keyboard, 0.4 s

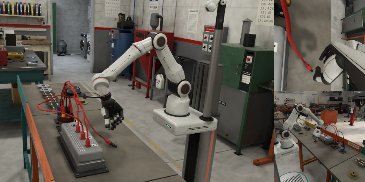R -105 661 1518, 21 86 -46, 29 40 87, 18, tips 24 39 155, 24 94 157, 9 62 105, -14 57 94, -30 56 85. Base. Camera 1622, 2 26 96, 100 -6 0

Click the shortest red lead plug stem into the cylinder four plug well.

> a12 f46 s27 i2 q5 l9 z4
